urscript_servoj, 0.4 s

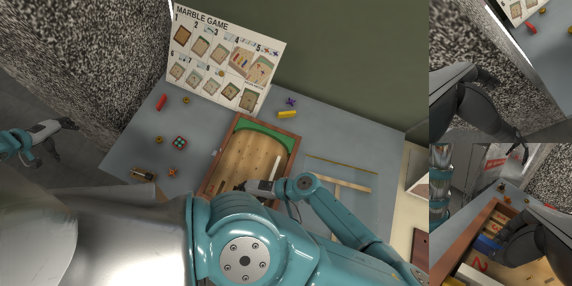R joints -56 59 15 112 111 -46 -80, 157 -331 48, -15 23 -96, 52 84 12, 7, tips 15 36 125, 21 58 126, 4 58 125. L joints 5 56 -28 131 29 -64 33, 371 241 127, 0 0 -100, -95 32 0, 96, tips 15 12 123, 21 -106 124, 4 -106 125. Torso joints 395. Base. Camera 41 -207 808, 39 -4 -92, -8 -100 1
servoj([-0.9773, 1.0254, 0.2560, 1.9545, 1.9311, -0.8033, -1.4017]) # right
rq_move(238) # right
set_thumb([0.015, 0.036, 0.125]) # right
set_index([0.021, 0.058, 0.126]) # right
set_middle([0.004, 0.058, 0.125]) # right
servoj([0.0932, 0.9697, -0.4839, 2.2841, 0.5080, -1.1092, 0.5740]) # left
rq_move(0) # left
set_thumb([0.015, 0.012, 0.123]) # left
set_index([0.021, -0.106, 0.124]) # left
set_middle([0.004, -0.106, 0.125]) # left
set_torso([0.395])
set_base([0.000, 0.000, 0.0000])

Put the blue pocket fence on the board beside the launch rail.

servoj([-0.9541, 1.0738, 0.2004, 1.9705, 1.8665, -0.7538, -1.3059]) # right
rq_move(255) # right
set_thumb([0.017, 0.056, 0.117]) # right
set_index([0.020, 0.044, 0.121]) # right
set_middle([0.005, 0.052, 0.123]) # right
servoj([0.0946, 0.9691, -0.4842, 2.2836, 0.5089, -1.1098, 0.5735]) # left
set_base([0.000, 0.000, -0.0004])
